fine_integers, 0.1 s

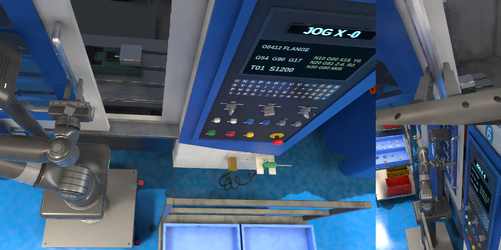R 101 229 1349, 1 100 0, 100 -1 -1, 20. Camera 352 -250 2181, 11 39 -91, 99 0 12
10140,22889,134874,-12170,-11965,-12142,1976

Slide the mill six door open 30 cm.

7965,22671,134948,-12068,-12033,-12067,80
